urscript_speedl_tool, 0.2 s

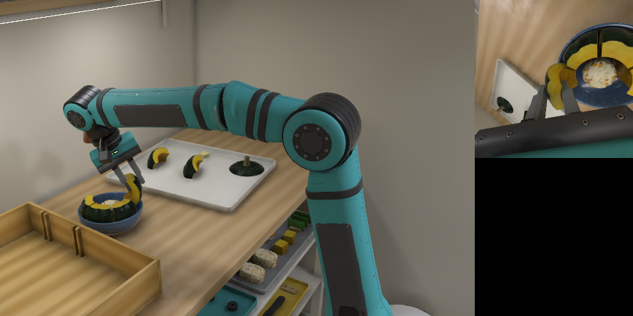R -255 558 1068, 37 92 14, -85 40 -34, 25. Base. Camera 668, 0 42 91, 100 -1 0

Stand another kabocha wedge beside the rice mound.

speedl(in_tool([-0.002, 0.048, 0.059, 0.00, 0.00, 0.00]), a=5)
rq_move(201)
set_base([0.000, 0.000, 0.00])
